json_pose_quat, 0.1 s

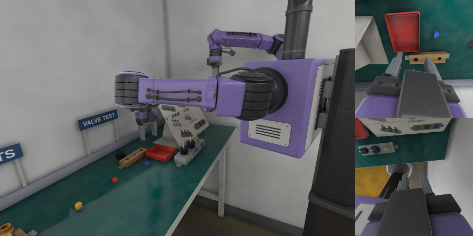R 460 -180 348, 0 0 -100, 39 -92 0, 31. L 567 219 112, -1 0 -100, -7 100 0, 60. Base. Camera -121 651 419, 71 -65 -27, -68 -73 -5
{"right": {"position": [0.460, -0.180, 0.348], "rotation": [0.000, 0.980, 0.198, 0.002], "gripper": 0.031}, "left": {"position": [0.567, 0.219, 0.112], "rotation": [0.004, 0.034, -0.999, 0.001], "gripper": 0.060}, "base": [0.000, 0.000, 0.000]}

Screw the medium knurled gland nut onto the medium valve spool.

{"left": {"position": [0.606, 0.263, 0.101], "rotation": [-0.002, 0.263, -0.965, 0.001]}}
